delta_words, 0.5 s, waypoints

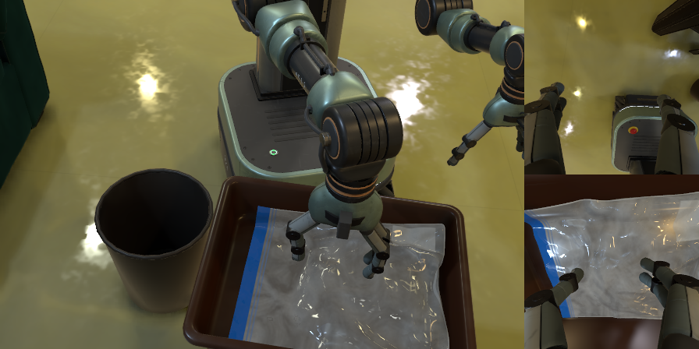R 120 670 477, 0 100 0, 99 0 -16, 80, tips 0 -49 146, 12 48 147, -12 48 147. L 466 796 817, 0 100 0, -98 0 -21, 126, tips 0 75 145, 12 -74 147, -12 -74 147. Camera 1258, 2 73 69, 100 -3 0

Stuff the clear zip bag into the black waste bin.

R down 22 open 1t500501500i500500500m500500500 L down 21 tipaway 0
